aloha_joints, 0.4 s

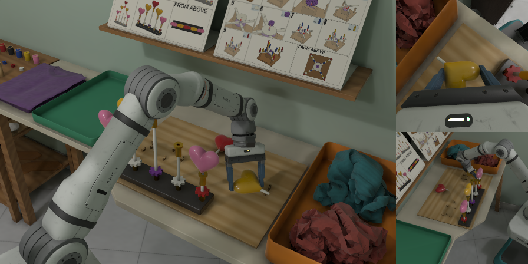R joints -4 40 85 -23 72 -46, 622 -42 863, -22 -39 -89, -88 48 0, 82. Torso joints 391. Base. Camera -91 -639 1685, 54 62 -57, 77 -64 2
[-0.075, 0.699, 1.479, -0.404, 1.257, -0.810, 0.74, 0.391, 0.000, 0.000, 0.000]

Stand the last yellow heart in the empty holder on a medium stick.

[-0.034, 0.595, 1.491, -0.142, 1.237, -0.816, 0.65, 0.391, 0.000, 0.000, 0.000]
